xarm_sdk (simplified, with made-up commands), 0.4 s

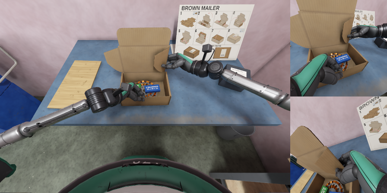R 539 -85 958, -1 93 -38, 100 0 -2, 8, tips 15 44 119, 20 66 124, 4 68 123, -13 69 121, -27 72 109. L 394 12 889, -3 -63 -78, -100 2 2, 0, tips 16 -41 124, 20 -53 125, 4 -54 124, -12 -53 121, -27 -52 109. Base. Head 0 52. Camera 108 0 1334, 55 0 -83, 0 -100 0
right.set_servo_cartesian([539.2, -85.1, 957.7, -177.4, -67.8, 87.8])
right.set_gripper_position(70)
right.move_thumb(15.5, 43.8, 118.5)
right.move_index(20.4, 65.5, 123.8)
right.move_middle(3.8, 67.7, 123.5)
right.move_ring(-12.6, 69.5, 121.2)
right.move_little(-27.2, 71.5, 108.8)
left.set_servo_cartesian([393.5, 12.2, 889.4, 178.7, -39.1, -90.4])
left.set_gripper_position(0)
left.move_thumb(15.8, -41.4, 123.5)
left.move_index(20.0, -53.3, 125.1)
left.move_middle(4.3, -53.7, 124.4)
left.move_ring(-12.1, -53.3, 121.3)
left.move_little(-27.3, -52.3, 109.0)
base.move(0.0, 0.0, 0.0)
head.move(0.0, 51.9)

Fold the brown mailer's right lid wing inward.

right.set_servo_cartesian([549.1, -70.6, 963.8, -178.0, -67.8, 88.2])
right.set_gripper_position(0)
right.move_thumb(17.4, 59.6, 113.0)
right.move_index(20.5, 44.9, 117.2)
right.move_middle(4.8, 56.8, 121.2)
right.move_ring(-12.6, 62.3, 121.2)
right.move_little(-27.2, 64.3, 108.8)
left.set_servo_cartesian([393.3, 12.1, 890.2, 178.5, -39.2, -90.0])
left.set_gripper_position(2)
left.move_thumb(19.3, -72.0, 106.8)
left.move_index(20.0, -35.9, 116.5)
left.move_middle(4.7, -45.5, 120.1)
left.move_ring(-12.1, -50.5, 120.4)
left.move_little(-26.8, -51.3, 108.5)
